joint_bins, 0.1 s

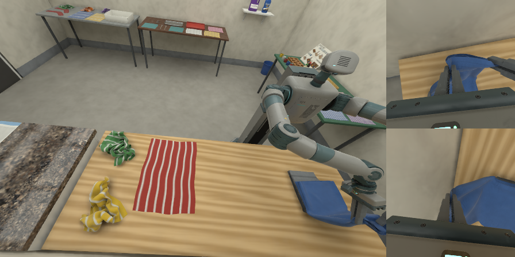R joints 99 19 -94 93 -113 64 -13, 764 29 1064, 57 26 -78, -81 1 -59, 6. L joints 111 34 -111 92 90 -57 57, 766 157 1063, 44 -18 -88, -9 -98 15, 7. Torso joints 697. Base. Camera 891 -792 1752, -63 5 -77, -5 99 11

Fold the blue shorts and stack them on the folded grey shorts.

129 128 128 130 127 129 130 10 129 129 128 130 127 128 130 16 128 122 128 128
